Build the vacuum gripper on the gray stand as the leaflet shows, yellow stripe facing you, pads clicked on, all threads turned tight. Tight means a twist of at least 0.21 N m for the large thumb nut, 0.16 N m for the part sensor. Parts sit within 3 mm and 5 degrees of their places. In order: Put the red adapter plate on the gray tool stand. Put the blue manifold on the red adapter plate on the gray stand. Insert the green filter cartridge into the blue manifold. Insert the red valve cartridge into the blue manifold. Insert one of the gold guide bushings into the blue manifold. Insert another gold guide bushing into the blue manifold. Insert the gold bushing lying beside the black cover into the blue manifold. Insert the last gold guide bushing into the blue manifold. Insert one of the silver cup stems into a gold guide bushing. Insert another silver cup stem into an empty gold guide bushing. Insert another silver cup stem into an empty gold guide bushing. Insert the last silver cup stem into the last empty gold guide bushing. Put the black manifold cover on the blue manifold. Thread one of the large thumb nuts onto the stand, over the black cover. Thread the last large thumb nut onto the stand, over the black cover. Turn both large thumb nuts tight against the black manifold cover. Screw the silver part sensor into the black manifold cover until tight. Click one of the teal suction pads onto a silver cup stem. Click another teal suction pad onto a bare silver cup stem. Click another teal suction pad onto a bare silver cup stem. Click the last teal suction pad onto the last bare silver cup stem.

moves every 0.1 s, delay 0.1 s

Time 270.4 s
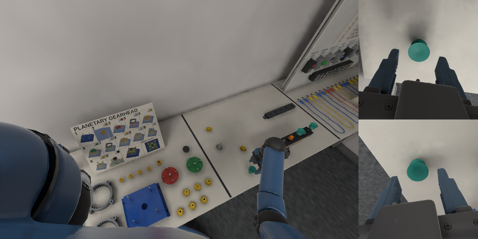C552 R599712334500600500484500599058e568645261 L348712339500600500541500409058e410638291

R500522500 L501522500
R500520500 L500520500
R500517500500500500467 L500517500500500500467
R500510500 L500511500
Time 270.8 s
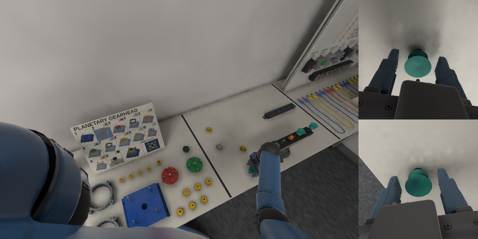C552 R599722334500600500484500599058e569644262 L348722339500600500541500409058e408635293

R500505500 L500506499
hold
L500500500
hold
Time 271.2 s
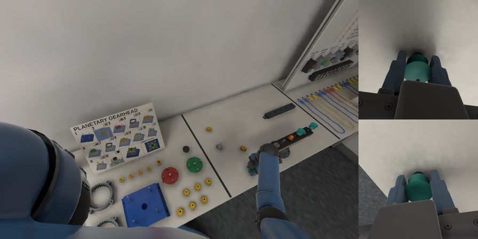C552 R599723334500600500484500599036e569644263 L348723339500600500541500409036e407635293

hold
R500500500
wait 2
R500491500500499500500 L501489498
R500480501 L504478496
R499471505500497500500 L513470492
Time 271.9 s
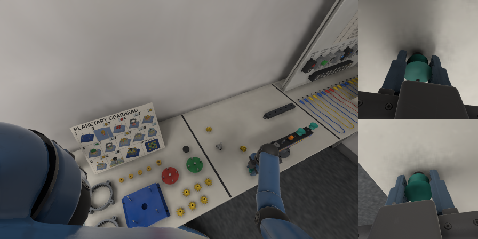C552 R599720334500600500483500599036e569644262 L349720338500600500541500409036e410638290

R497466509500495500500 L523465488
R496461512499494500500 L532464486
R496458513499494500500 L538466487
R496457514500494501500 L543471490
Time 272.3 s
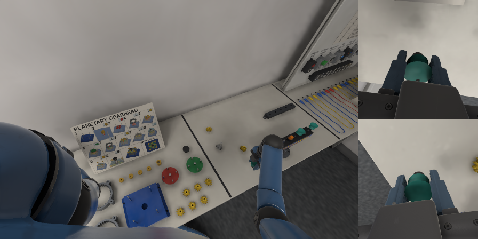C552 R598704339500600500476500597036e568643265 L360705333499600500541501409036e424647282

R496457515500494501500 L547476492
R495459515500494500500 L549479493
R495462513499494500500 L550481493
R497471510499496500500 L551484494
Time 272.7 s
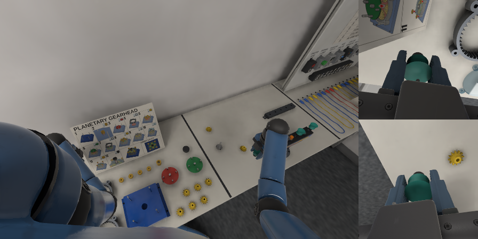C552 R595686345500600500467500594036e569639271 L380694330499600500541501409036e438652273

R498481508500497500500 L552487496500500499500
R498490505 L552489498503500501500
L552490499505500502500
L553491499505500502500
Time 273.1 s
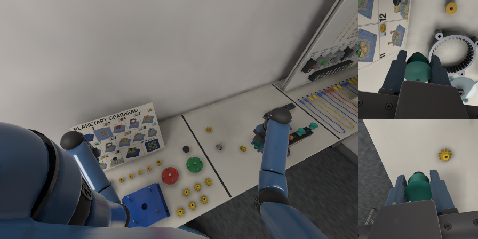C552 R595678348500600500463500593036e570637274 L403688328497600503541504409036e449654262

L553492500505500501500
L553493501504500499500
L553495501502500498500
L554496501501500497500
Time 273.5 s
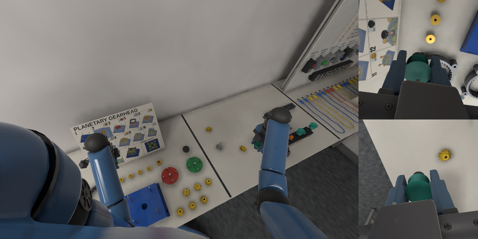C552 R594678348500600500463500593036e569637274 L427684329496599509540510409036e453653251

L555497501501500497500
L555497502501501497500
L554497503502501496500
L554498503502500496500
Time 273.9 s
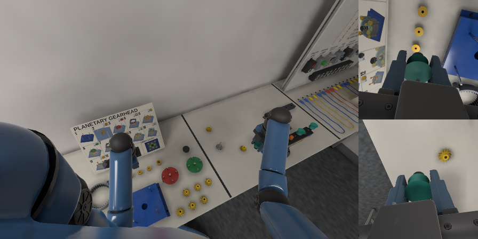C552 R595678348500600500464500593036e570637274 L451683329499599511540511409036e450653248

L555499503501500496500
L555499504500500496500
L555500505499500496500
L554501505
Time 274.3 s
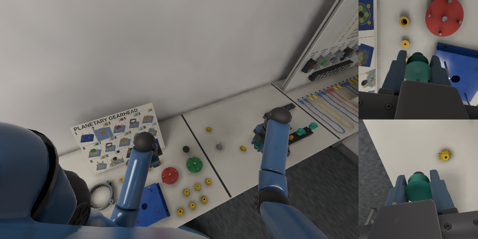C552 R595678348500600500464500593036e570637274 L475682331503599513541510409036e449654255

L554501505498501498500
L554500506497501498500
L554501506497500499500
L554502506497500500500
